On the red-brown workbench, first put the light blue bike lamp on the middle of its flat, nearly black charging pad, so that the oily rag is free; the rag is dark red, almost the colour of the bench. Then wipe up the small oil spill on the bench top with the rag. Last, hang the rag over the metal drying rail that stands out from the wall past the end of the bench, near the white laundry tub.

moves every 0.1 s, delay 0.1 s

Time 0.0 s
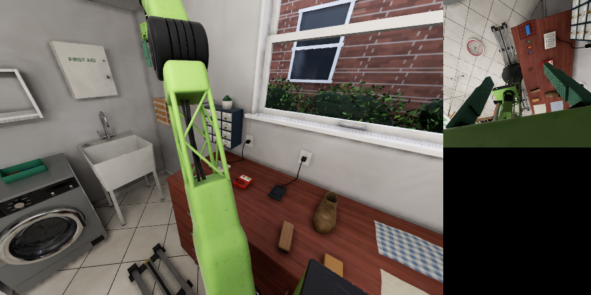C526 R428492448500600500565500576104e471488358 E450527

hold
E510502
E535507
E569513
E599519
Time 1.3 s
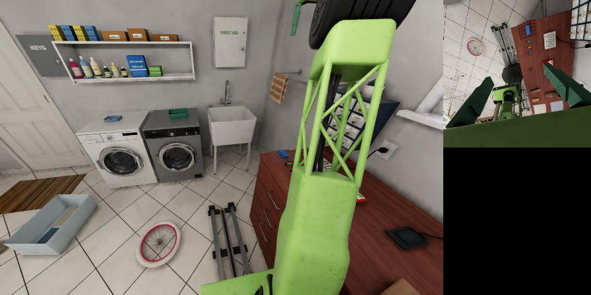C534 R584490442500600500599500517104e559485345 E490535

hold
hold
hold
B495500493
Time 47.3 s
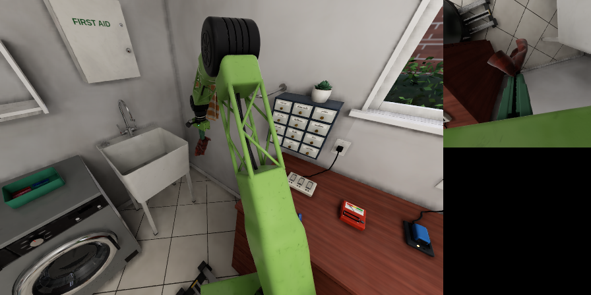C534 R467627456500600500428500569002e502501365 E490535

hold
hold
hold
hold
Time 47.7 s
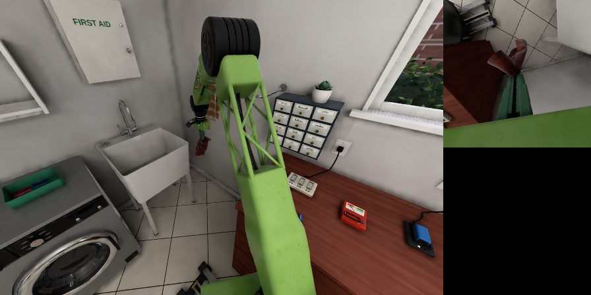C534 R467627456500600500427500569002e502501366 E490535

hold
hold
hold
hold
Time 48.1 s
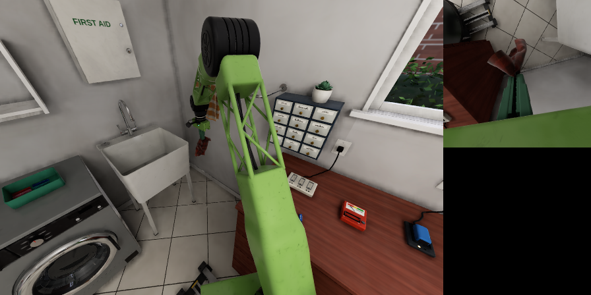C534 R467627456500600500427500569002e502501366 E490535

R505490501500505500500
R510480502500510500500
R515470503500514500500
R517466504500517500500
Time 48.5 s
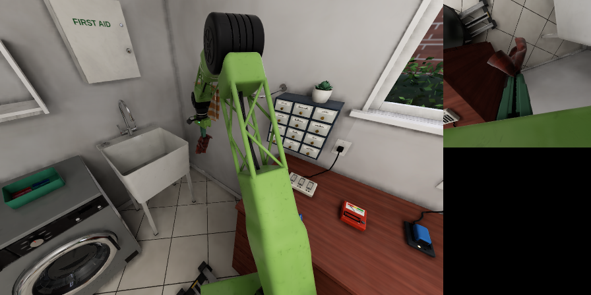C534 R470621457500600500435500576002e503499364 E490535

R518464504500518500500
R518465504500518500500
R518465505500518500500
R519464504500518500500
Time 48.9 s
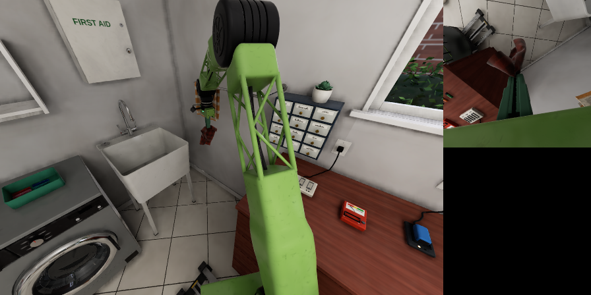C534 R478605458500600500458500591002e509494359 E490535

R519465504500518500500
R518465504500518500500
R517465504500518500500
R518465505500518499500
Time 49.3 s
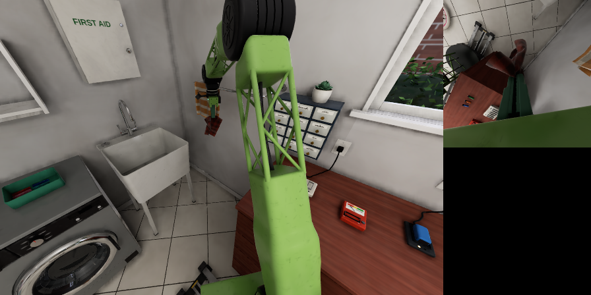C534 R486589460499600500485500599002e515491355 E490535

R519464505499518499500
R518464504499518500500
R518465504500518500500
R518465504500518500500
